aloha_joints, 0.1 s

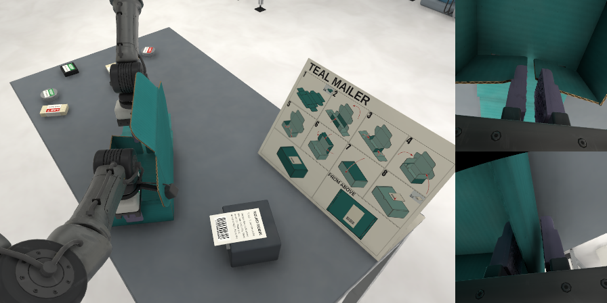R joints 59 32 -106 110 52 -68 86, 355 -96 50, 0 5 -100, 3 -100 -5, 24. L joints 69 39 -116 116 54 -55 2, 357 135 78, 1 -16 -99, -100 -4 -1, 13. Torso joints 571. Base. Camera 535 -574 751, 6 68 -73, 100 -9 0
[1.205, 0.674, -2.028, 2.019, 0.950, -0.966, 0.028, 0.14, 1.021, 0.557, -1.855, 1.913, 0.901, -1.188, 1.508, 0.25, 0.571, 0.000, 0.000, 0.000]

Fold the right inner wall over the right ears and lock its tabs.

[1.197, 0.669, -2.031, 2.012, 0.946, -0.965, 0.032, 0.16, 1.032, 0.509, -1.901, 1.885, 0.895, -1.329, 1.551, 0.00, 0.570, 0.000, 0.000, 0.000]
